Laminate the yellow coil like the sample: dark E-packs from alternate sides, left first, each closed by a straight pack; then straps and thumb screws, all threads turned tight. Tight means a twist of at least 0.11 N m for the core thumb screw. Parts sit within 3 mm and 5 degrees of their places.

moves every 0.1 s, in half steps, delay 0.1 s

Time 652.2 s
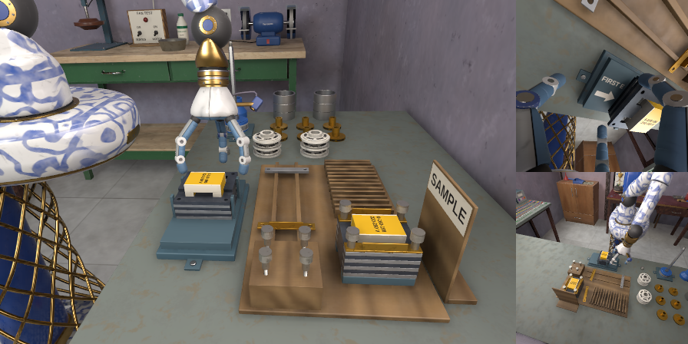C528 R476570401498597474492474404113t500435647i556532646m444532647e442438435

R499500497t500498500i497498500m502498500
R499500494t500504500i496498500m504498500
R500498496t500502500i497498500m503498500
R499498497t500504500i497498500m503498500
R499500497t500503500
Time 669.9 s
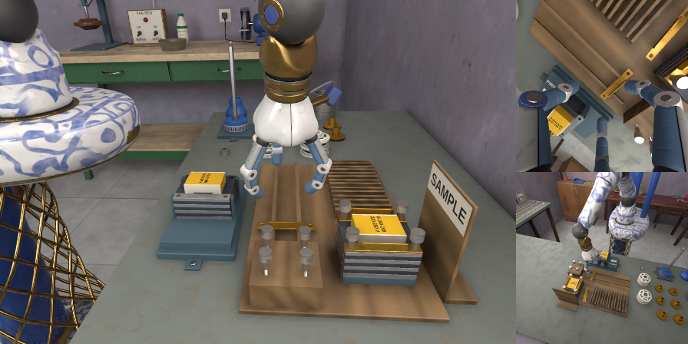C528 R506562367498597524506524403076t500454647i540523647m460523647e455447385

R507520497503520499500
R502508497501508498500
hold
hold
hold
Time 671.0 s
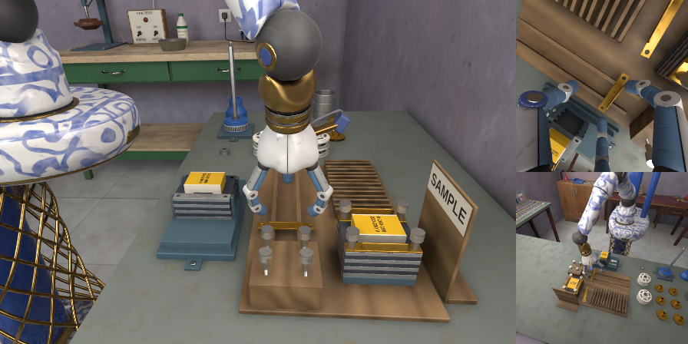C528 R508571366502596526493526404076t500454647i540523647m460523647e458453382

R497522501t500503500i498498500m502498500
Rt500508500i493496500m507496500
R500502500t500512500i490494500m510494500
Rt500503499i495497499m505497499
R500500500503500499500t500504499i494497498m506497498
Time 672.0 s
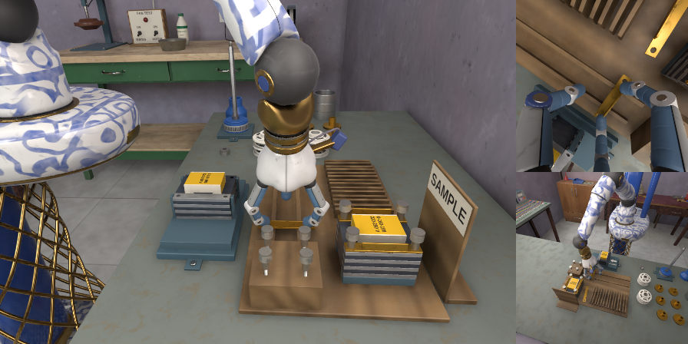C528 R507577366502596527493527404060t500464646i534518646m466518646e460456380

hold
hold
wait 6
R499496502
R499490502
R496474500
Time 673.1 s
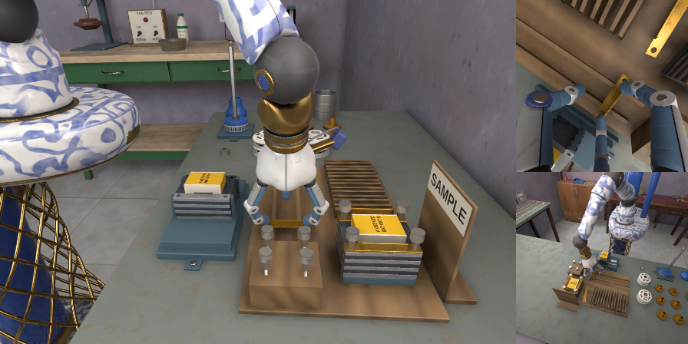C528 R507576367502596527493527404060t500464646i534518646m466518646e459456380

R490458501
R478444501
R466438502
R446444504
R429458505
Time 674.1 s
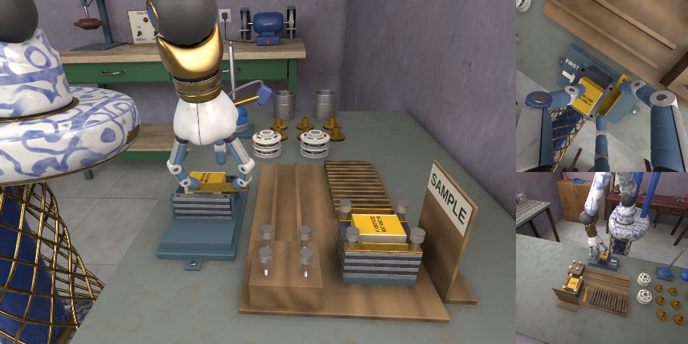C528 R478559369503596527493528404060t500464646i534518646m466518646e440433383

R470510503
R487506502
hold
R500500500
hold
hold
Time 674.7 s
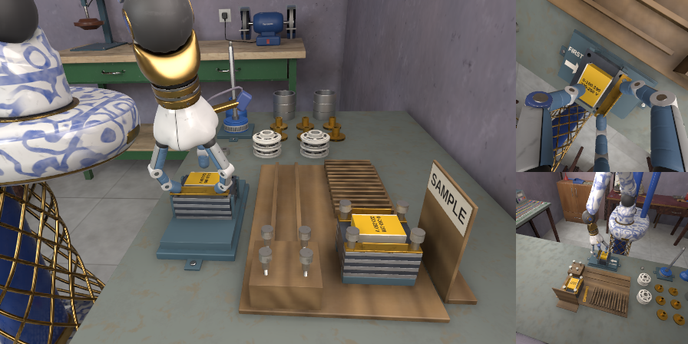C528 R472561369502596528493528404060t500464646i534518646m466518646e438432382

hold
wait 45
R501502503503502499500
R501506506506502499500
R501510506
R501510506503502499500
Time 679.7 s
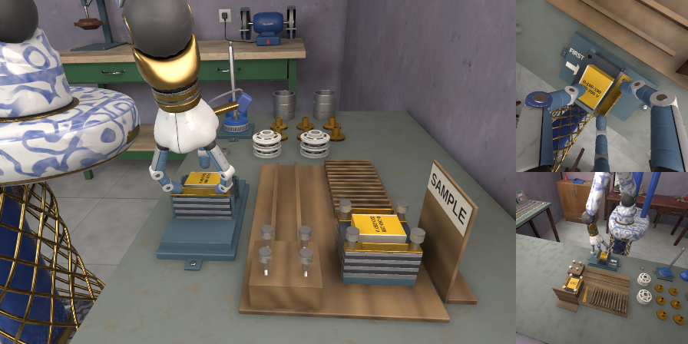C528 R472562370503595530492530405060t500464646i534518646m466518646e439433381

R500506504
R499502502
hold
hold
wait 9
Rt500497501i498501500m502501500
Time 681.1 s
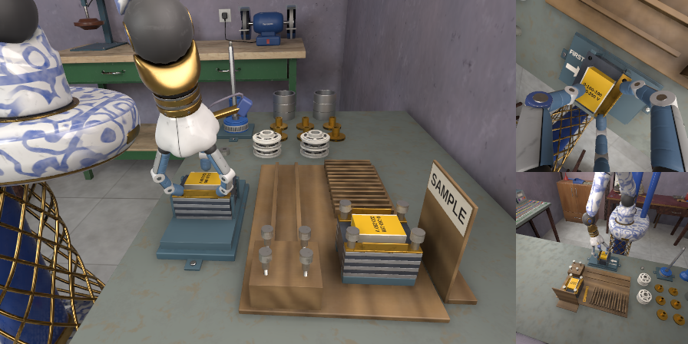C528 R473563371503595531492531405060t500464646i534518646m466518646e439434380

Rt500491501i504505501m496504501
Rt500488501i508507501m492506501
Rt500490500i508506500m491506500
Rt500494500
Rm495503500
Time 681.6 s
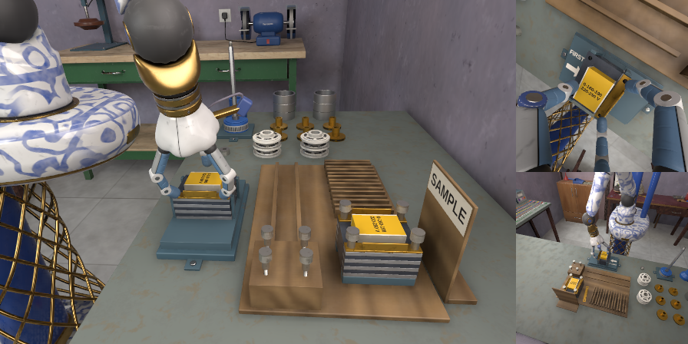C528 R473563371503595531492531405079t500452647i541524647m459523647e439434380

Rm499501500
hold
R501498503
hold
R501498503
R500498504
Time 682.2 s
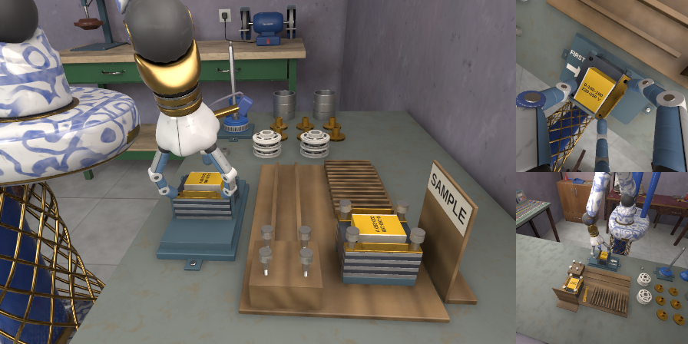C528 R473563371503595531492531405084t500451647i543525646m457525646e439433380

R500496504
R500496504
R499492502
R499484497
R500478493
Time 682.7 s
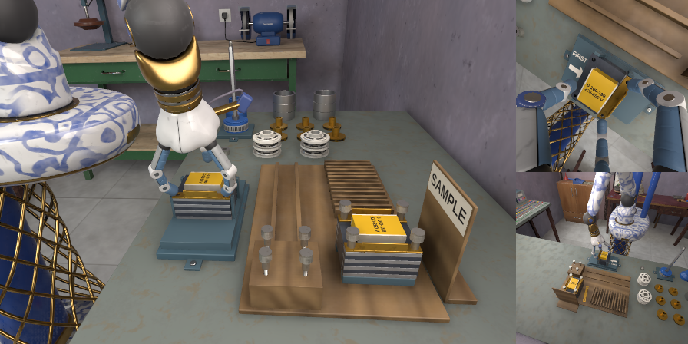C528 R473562372503595531492531405084t500451647i543525646m457525646e439433381

R499476490
R500484493
hold
hold
hold
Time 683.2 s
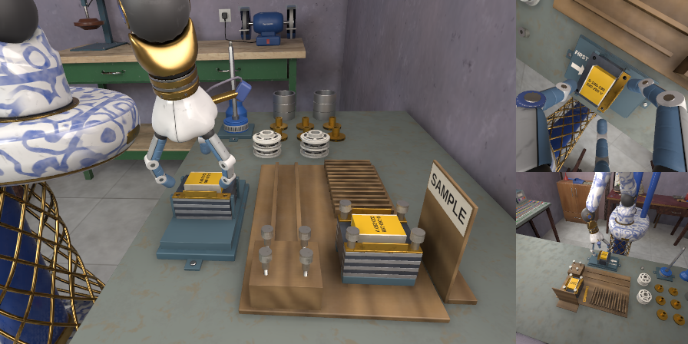C528 R473558371503595531491531405084t500451647i543525646m457525646e436431382

hold
R500508493507500500500
R500516486512500500500
R500524486512500500500
R499528490510500499500
R499526494
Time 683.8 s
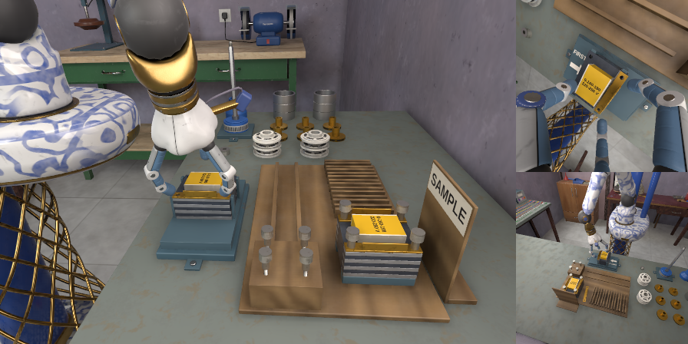C528 R472562368503593538492538408084t500451647i543525646m457525646e440436375

R501522498
R499512502
hold
hold
hold
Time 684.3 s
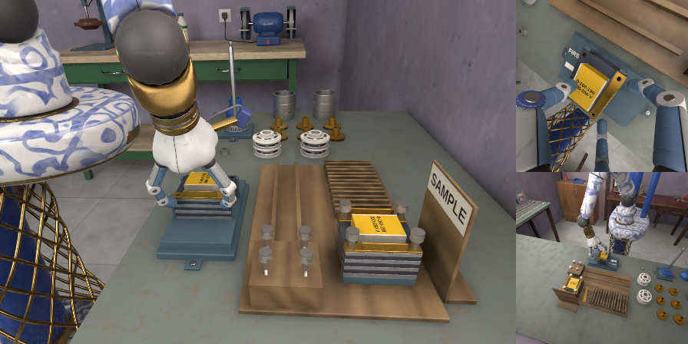C528 R472565368503592539492539408084t500451647i543525646m457525646e441438374

R501500506
R502500508
R501500510
R499500509
hold
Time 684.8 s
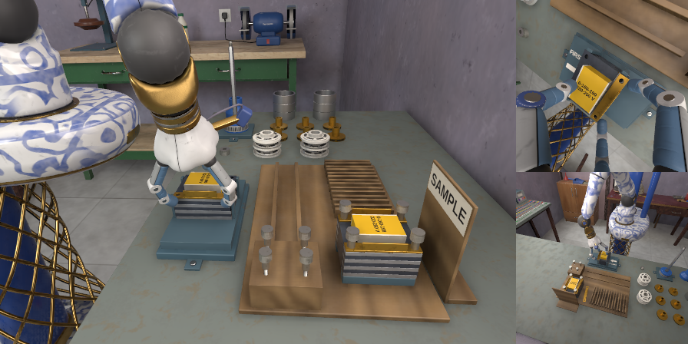C528 R472566370503592539492539408084t500451647i543525646m457525646e441437374

hold
R501498498
R500498493m501499500
R500500488
R498500487
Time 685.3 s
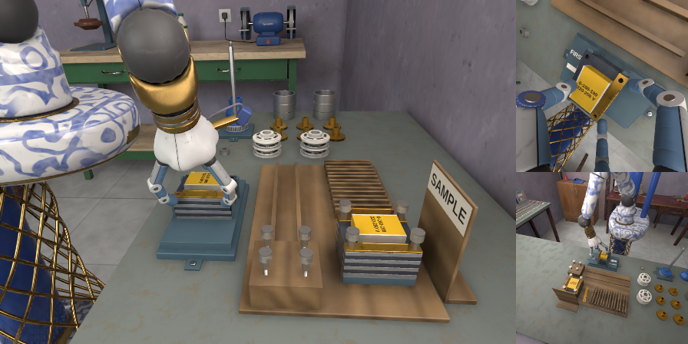C528 R472565369503592539492539408083t500451647i543525646m457525646e441437374

hold
R499500497
hold
hold
R504484500
R512468500
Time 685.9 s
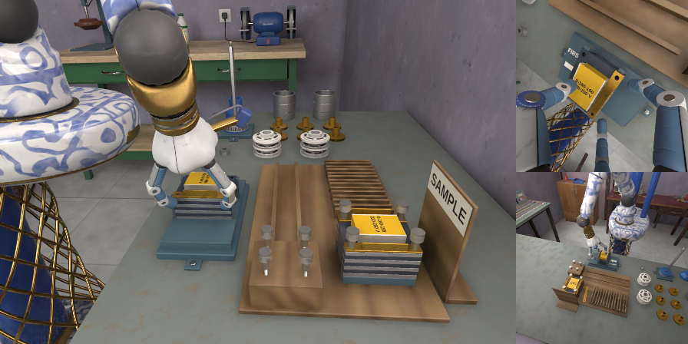C528 R472565368503592539492539408083t500451647i543525646m457525646e441438374

R529456502498500499500
R548452502497500501500
R572464502497498501500
R591482502497498501500
R602494502496500500500
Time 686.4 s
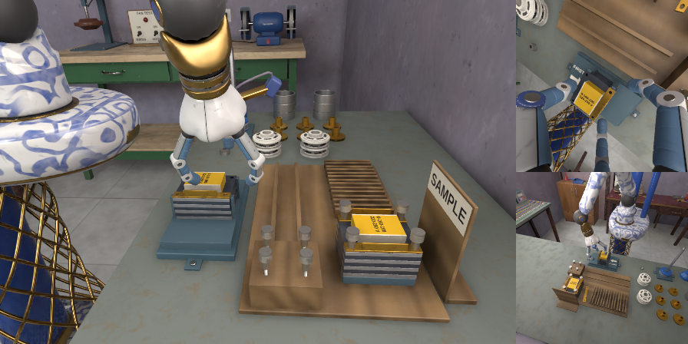C528 R489554368502593537492537407083t500451647i543525646m457525646e443437380

R604500503
R606500505497500498500
R607502503496500500500
R607502503
R606502505497500498500
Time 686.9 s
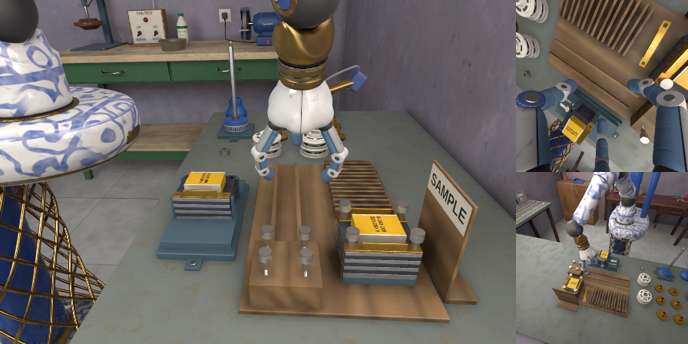C528 R517554369502594533492533406083t500451647i543525646m457525646e457451382

R602510502
R591522502497500498500
R571544499497502498500
R549560500497502498500
R528554501
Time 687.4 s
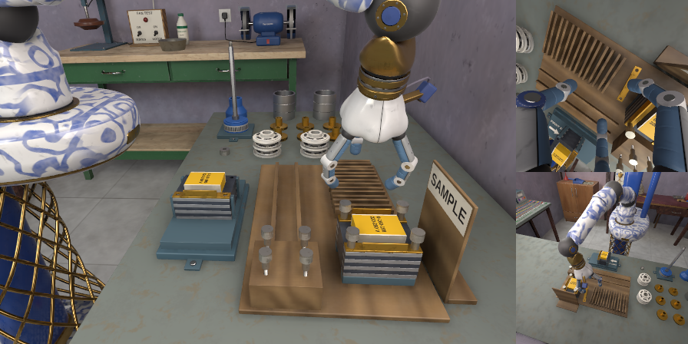C528 R539563369501595530492530405083t500451647i543525646m457525646e468475381

R513540498499500497500
R504520498
hold
hold
R500500500
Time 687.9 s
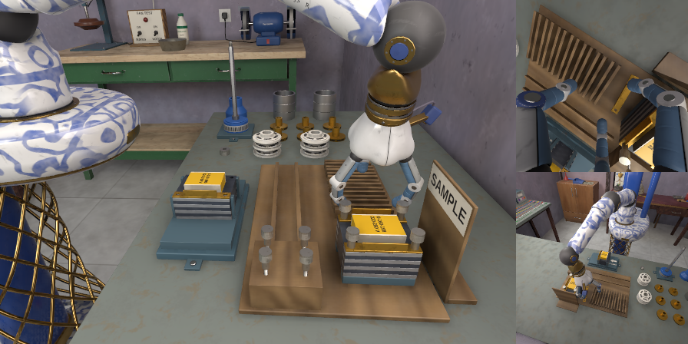C528 R541568369502595530492530405083t500451647i543525646m457525646e469480381

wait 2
R500514500
R499530502
R499538502498500499500
R499540502
R497530501
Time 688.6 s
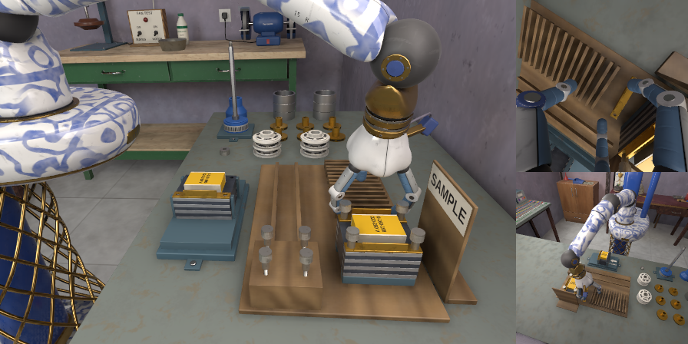C528 R541575369503596529493529405083t500451647i543525646m457525646e470484381

R494516499
R487506499
R481502500
R478500501
R474498500i499500500
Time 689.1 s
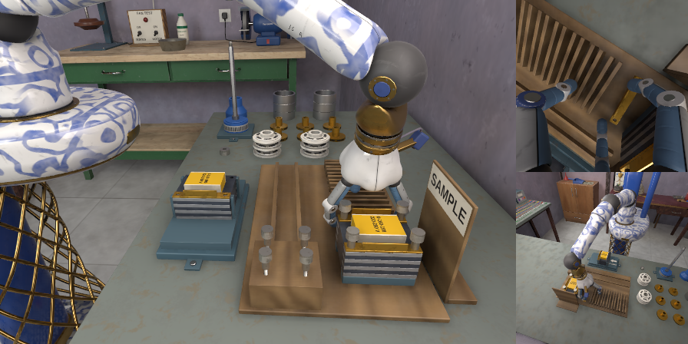C528 R538578369503596529493529405083t500451647i543525646m457525646e470482381

R474498500
R474500500
R474500500
R475498499
R482496498
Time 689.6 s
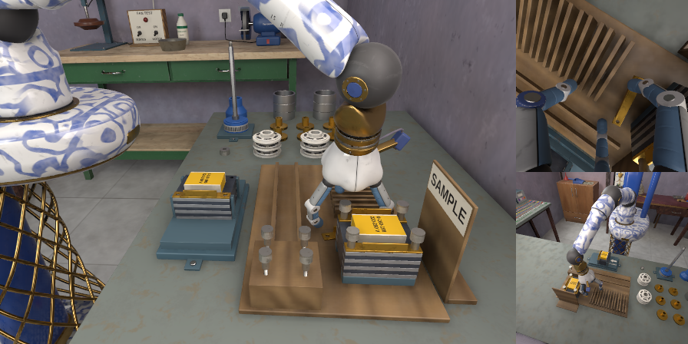C528 R531578369503596529493529405083t500451647i543525646m457525646e468474381

R491494499t500503500i498499500m502499500
R499488497502492501500i496498500m504498500
R500478496502484501500t500505500i494496500m506496500
R500476493502480501500t500501500i499499500m501499500
R497478493502480501500
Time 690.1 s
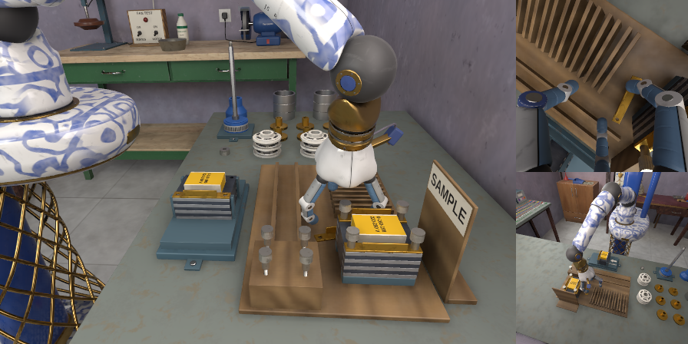C528 R529575369501595530498530405076t500454647i540523646m460523647e467471380

R498488496502488501500i501501500
hold
R500500500
hold
hold
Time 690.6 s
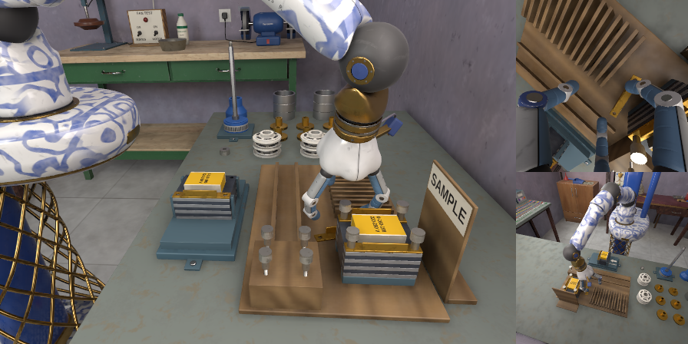C528 R528573368497595531507531405076t500454647i540523646m460523646e467472379

R501506498498494499500
R503514495498486499500
R506518494498484499500
R504522493498486499500
R503518495498490499500
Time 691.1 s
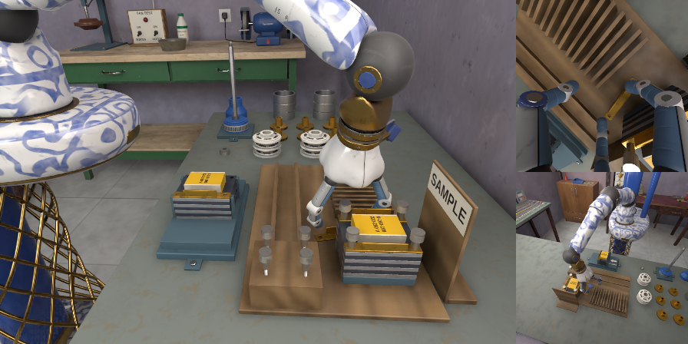C528 R529576367495596529516530406076t500454647i540523646m460523646e468475379

R502514497
hold
Rt500503500i498498500m502499500
R500498500503500499500t500508500i493496500m507496500
Rt500512500i490494500m510494500
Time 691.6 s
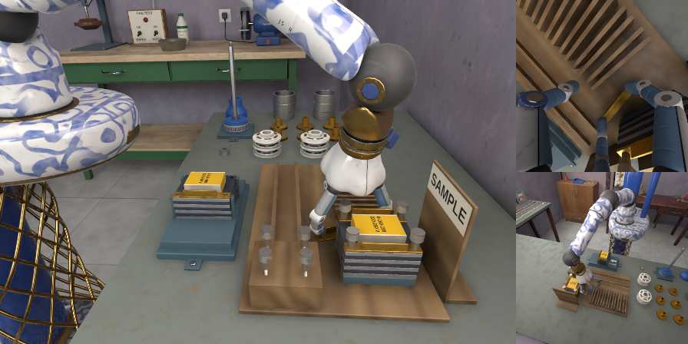C528 R529578366494596529519529406074t500455647i539523646m461523647e468479378

Rt500503499i495497499m505497499
Rt500503499i494497499m506497499
Rt500501499
hold
hold
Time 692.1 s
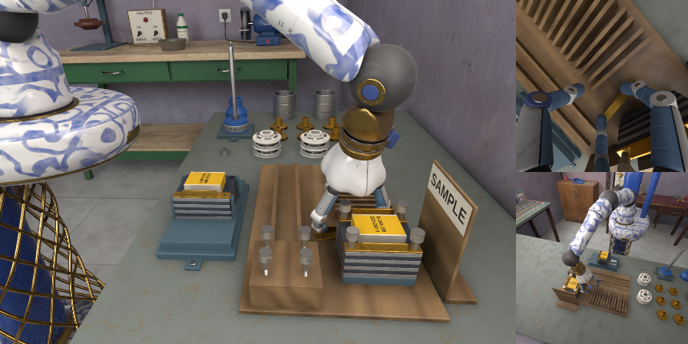C528 R529578366495595530519530407060t500463646i534518646m466518646e468479378

hold
hold
hold
hold
R500500500502500501500
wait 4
R498496499
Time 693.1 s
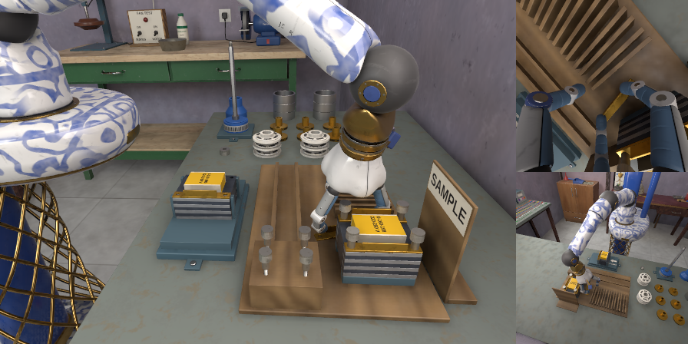C528 R529578366494595531519531407060t500464646i534518646m466518646e468480378

R497490501
R490478505498502499500
R479466511497504501500e490446520
R463450517496506500500t500504500i495498499m505498499e482420529
R452440524494508499500m504498499
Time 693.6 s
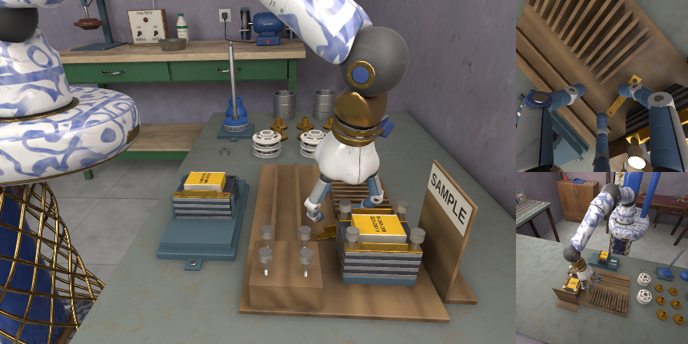C528 R526573368495596529517530406054t500464646i530517646m470517646e467473380

R439434530493510500500t500502501i500500501m500500501
R429436534494510501500t500501500i498498500m502498500
R423450537494512501500t500499501i502501502m498501502
R416464540492512502500
R413480542492510502500i502501501m498501501
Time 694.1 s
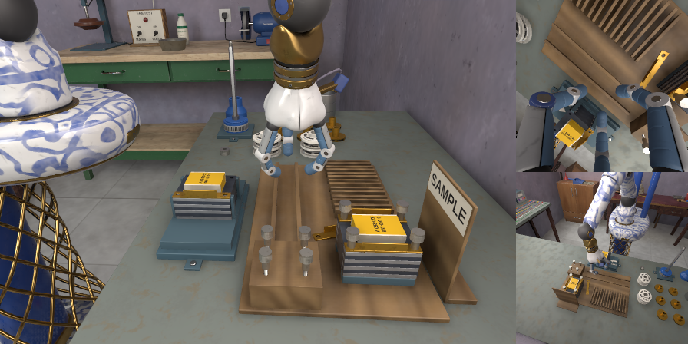C528 R506557377500597522506522403050t500466646i528516647m472516647e452441392

R409494544493510503500
R408502542493512503500
R410508543492512502500
R420514537493510503500
R437518529496508502500
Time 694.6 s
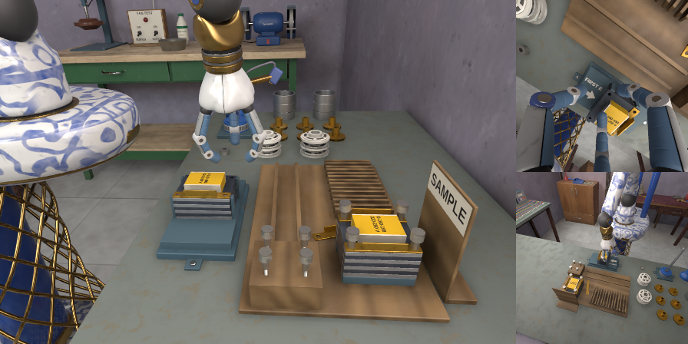C528 R481558389502599516495516401051t500466647i529517647m471517647e439429399

R458520519496506502500
R474516512
R487510506
R497502501500500500500
hold
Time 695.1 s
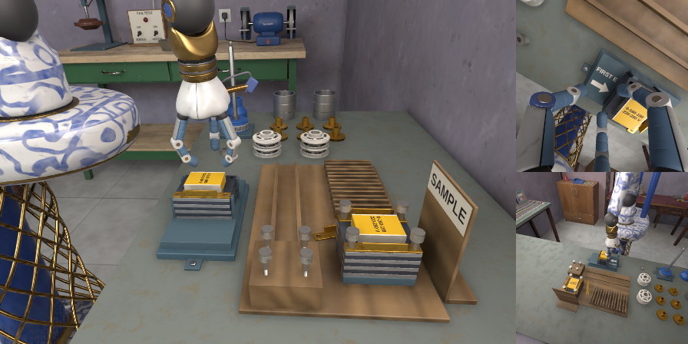C528 R475561392502599514492514401051t500466647i529517647m471517647e438428400

hold
R500500500
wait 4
R502502501
hold
hold
hold
